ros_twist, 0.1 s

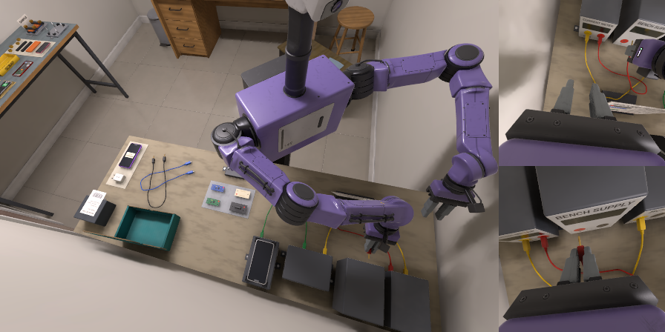R 541 52 944, 32 -28 -91, -66 -75 0, 12. L 536 253 1053, 31 -28 -91, -66 -75 0, 32. Base. Camera 482 -302 1851, -44 11 -89, 44 89 -10

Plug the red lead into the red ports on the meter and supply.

right_twist: {linear: {x: 0.016, y: -0.015, z: -0.108}, angular: {x: 0.00, y: 0.00, z: 0.00}}
right_gripper: {position: 0.000}
left_twist: {linear: {x: 0.000, y: 0.000, z: 0.000}, angular: {x: 0.00, y: 0.00, z: 0.00}}
left_gripper: {position: 0.032}
cmd_vel: {linear: {x: 0.000, y: 0.000}, angular: {z: 0.00}}
